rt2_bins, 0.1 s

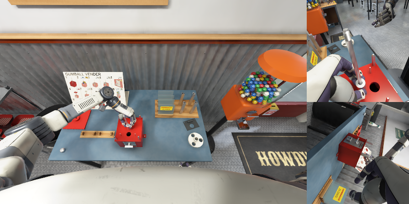R 205 -159 159, 93 -3 -35, 3 100 0, 7, tips 15 31 125, 15 63 126, 6 43 74, -10 40 66, -21 39 60. L 415 147 184, -46 -2 -89, 4 100 -4, 14, tips 15 -30 125, 24 -59 127, 6 -58 126, -10 -43 56, -22 -41 51. Base. Head 0 56. Camera 121 0 865, 56 0 -83, 0 -100 0

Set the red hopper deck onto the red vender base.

0 128 128 128 128 128 128 236 128 128 128 128 128 128 128 128 128 128 128 128 128 128 128 128 128 128 128 128 128 223 128 132 129 128 125 129 128 126 128 128 128 128 128 128 128 128 128 128 128 128
